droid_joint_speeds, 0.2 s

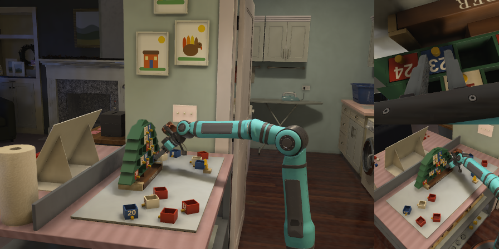R joints 15 2 95 22 42 -32, 817 -145 96, 70 7 -71, -10 99 0, 23. Base. Camera 71 1576 638, 31 -93 -19, -95 -32 2

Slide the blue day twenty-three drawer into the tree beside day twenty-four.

[0.00, -0.12, 0.10, -0.73, -0.10, 1.06, 0.77, 0.000, 0.000, 0.00]
